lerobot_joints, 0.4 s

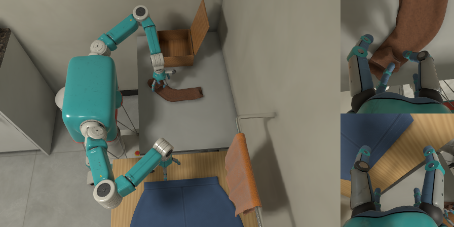R joints 76 98 -58 120 107 -92 -48, 378 -396 144, 0 0 -100, 0 100 0, 126, tips 0 -73 123, 72 0 123, 0 72 123, -72 0 123. L joints 102 61 -92 124 -85 68 32, 396 163 51, 6 -7 -100, 64 -76 9, 28, tips 0 25 123, 68 0 123, 0 -16 123, -68 0 123. Torso joints 311. Camera 379 -842 1429, 4 50 -87, 100 -8 -1
{"right_j1.pos": 76.0, "right_j2.pos": 97.6, "right_j3.pos": -57.6, "right_j4.pos": 119.6, "right_j5.pos": 107.2, "right_j6.pos": -92.0, "right_j7.pos": -47.9, "right_grip.pos": 100, "right_thumb_x.pos": 0.0, "right_thumb_y.pos": -72.6, "right_thumb_z.pos": 123.2, "right_index_x.pos": 72.4, "right_index_y.pos": 0.0, "right_index_z.pos": 123.3, "right_middle_x.pos": 0.0, "right_middle_y.pos": 72.4, "right_middle_z.pos": 123.3, "right_ring_x.pos": -72.4, "right_ring_y.pos": 0.0, "right_ring_z.pos": 123.3, "left_j1.pos": 101.6, "left_j2.pos": 60.7, "left_j3.pos": -92.4, "left_j4.pos": 123.6, "left_j5.pos": -85.3, "left_j6.pos": 67.5, "left_j7.pos": 32.4, "left_grip.pos": 22, "left_thumb_x.pos": 0.0, "left_thumb_y.pos": 24.6, "left_thumb_z.pos": 123.2, "left_index_x.pos": 67.8, "left_index_y.pos": 0.0, "left_index_z.pos": 123.1, "left_middle_x.pos": 0.0, "left_middle_y.pos": -16.5, "left_middle_z.pos": 122.9, "left_ring_x.pos": -67.9, "left_ring_y.pos": 0.0, "left_ring_z.pos": 123.0, "t1.pos": 310.5}

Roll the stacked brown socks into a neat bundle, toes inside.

{"right_j1.pos": 76.0, "right_j2.pos": 97.6, "right_j3.pos": -57.6, "right_j4.pos": 119.6, "right_j5.pos": 107.2, "right_j6.pos": -92.0, "right_j7.pos": -47.9, "right_grip.pos": 100, "right_thumb_x.pos": 0.0, "right_thumb_y.pos": -72.5, "right_thumb_z.pos": 123.2, "right_index_x.pos": 72.3, "right_index_y.pos": 0.0, "right_index_z.pos": 123.3, "right_middle_x.pos": 0.0, "right_middle_y.pos": 72.3, "right_middle_z.pos": 123.3, "right_ring_x.pos": -72.3, "right_ring_y.pos": 0.0, "right_ring_z.pos": 123.3, "left_j1.pos": 104.5, "left_j2.pos": 69.8, "left_j3.pos": -88.3, "left_j4.pos": 129.7, "left_j5.pos": -80.4, "left_j6.pos": 69.1, "left_j7.pos": 30.3, "left_grip.pos": 22, "left_thumb_x.pos": 0.0, "left_thumb_y.pos": 23.8, "left_thumb_z.pos": 122.8, "left_index_x.pos": 67.5, "left_index_y.pos": 0.0, "left_index_z.pos": 123.1, "left_middle_x.pos": 0.0, "left_middle_y.pos": -16.6, "left_middle_z.pos": 122.9, "left_ring_x.pos": -67.5, "left_ring_y.pos": 0.0, "left_ring_z.pos": 123.1, "t1.pos": 310.6}
